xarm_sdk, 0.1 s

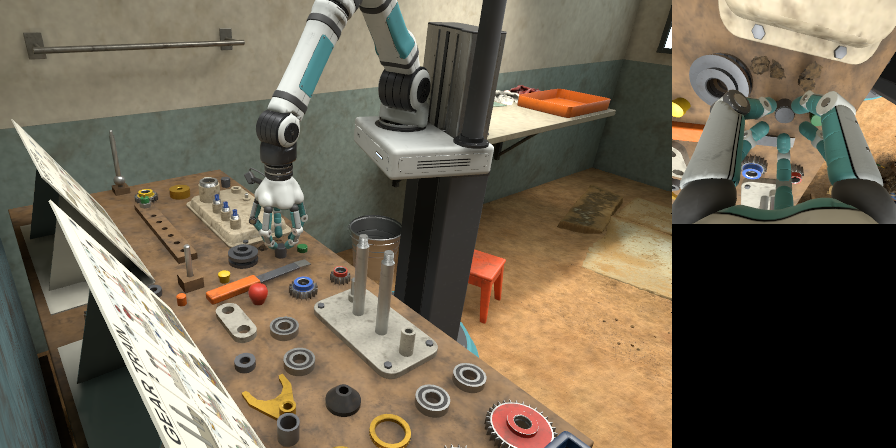R 452 299 47, 0 0 -100, -94 35 0, 40, tips 0 -28 147, 26 -8 146, 16 23 147, -17 22 147, -26 -8 146. Base. Camera 588 1258 572, -24 -86 -45, -97 25 4
arm.set_servo_cartesian([451.6, 299.4, 46.9, -180.0, 0.0, -110.6])
arm.set_gripper_position(216)
arm.move_thumb(0.0, -28.0, 146.7)
arm.move_index(26.4, -8.4, 146.3)
arm.move_middle(16.2, 22.9, 146.6)
arm.move_ring(-16.7, 22.5, 146.7)
arm.move_little(-26.4, -8.5, 146.3)
base.move(0.0, 0.0, 0.0)

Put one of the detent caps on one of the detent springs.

arm.set_servo_cartesian([450.4, 299.1, 37.6, -180.0, 0.0, -110.6])
arm.set_gripper_position(213)
arm.move_thumb(0.0, -27.8, 146.8)
arm.move_index(26.6, -8.4, 146.3)
arm.move_middle(16.0, 23.0, 146.1)
arm.move_ring(-16.4, 22.3, 146.1)
arm.move_little(-26.7, -8.4, 146.3)
